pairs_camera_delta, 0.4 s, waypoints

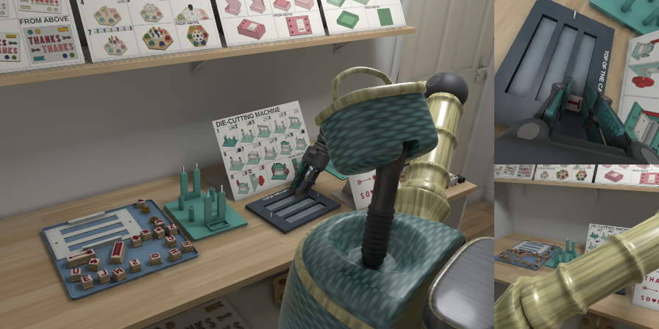R 196 79 1770, -47 87 11, -64 -43 64, 26. Camera 914, 3 -89 -45

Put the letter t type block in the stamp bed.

position x=-2 y=+2 z=+5 rotation rx=-3.3 ry=+1.4 rz=-2.9 grip=-26
